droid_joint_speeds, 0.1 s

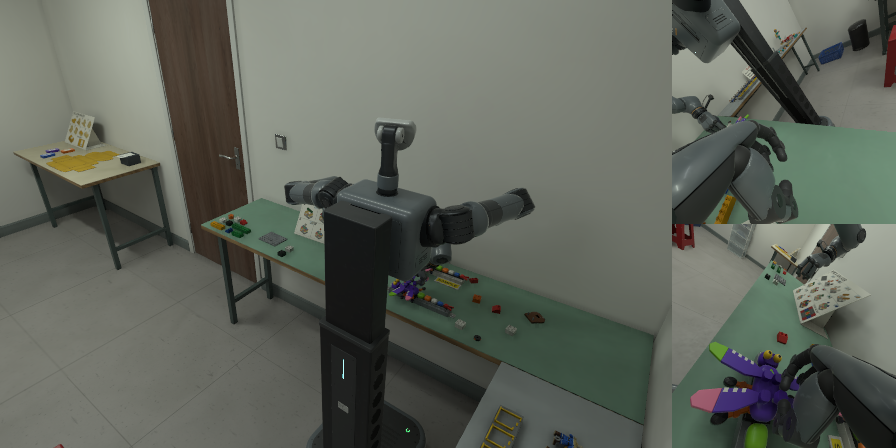R joints 86 40 -116 110 -145 18 -124, 359 17 860, -2 0 -100, 33 95 -1, 3, tips 17 32 107, 25 58 109, 6 45 63, -14 43 56. L joints 17 72 -24 73 105 -104 -130, 396 521 923, -1 -1 -100, 58 81 -2, 13, tips 17 -26 108, 26 -67 109, 6 -44 75, -13 -41 67. Torso joints 762. Base. Camera -981 -602 1889, 70 55 -46, 61 -79 0

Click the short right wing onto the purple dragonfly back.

[-0.04, -0.04, 0.00, -0.06, -0.02, -0.01, 0.00, 1.00, 0.000, 0.000, 0.000, 0.000, 0.000, 0.000, 0.000, 0.000, 0.000, 0.000, 0.000, 0.000, 0.00, 0.00, 0.00, 0.00, 0.00, 0.00, 0.00, 0.86, 0.000, 0.000, 0.000, 0.000, 0.000, 0.000, 0.000, 0.000, 0.000, 0.000, 0.000, 0.000, 0.000, 0.000, 0.000, 0.00]
